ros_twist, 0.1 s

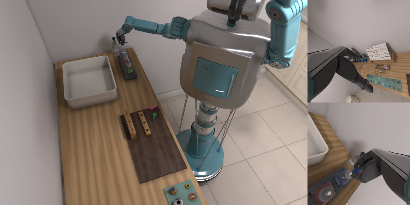R -150 -755 183, 0 0 -100, -38 -92 0, 16, tips 16 31 124, 24 61 125, 5 63 125. L 415 60 867, 19 0 -98, -98 0 -19, 96, tips 15 12 123, 21 -106 124, 4 -106 125. Base. Camera 1007 134 1133, -59 -31 -75, -47 88 0

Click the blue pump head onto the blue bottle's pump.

right_twist: {linear: {x: 0.010, y: -0.005, z: -0.021}, angular: {x: -0.08, y: 0.16, z: -0.18}}
right_gripper: {position: 0.001}
right_thumb: {thumb_x: 0.000, thumb_y: 0.000, thumb_z: 0.000}
right_index: {index_x: 0.000, index_y: 0.000, index_z: 0.000}
right_middle: {middle_x: 0.000, middle_y: 0.000, middle_z: 0.000}
left_twist: {linear: {x: 0.000, y: 0.000, z: 0.000}, angular: {x: 0.00, y: 0.00, z: 0.00}}
left_gripper: {position: 0.096}
left_thumb: {thumb_x: 0.000, thumb_y: 0.000, thumb_z: 0.000}
left_index: {index_x: 0.000, index_y: 0.000, index_z: 0.000}
left_middle: {middle_x: 0.000, middle_y: 0.000, middle_z: 0.000}
cmd_vel: {linear: {x: 0.000, y: 0.000}, angular: {z: 0.00}}
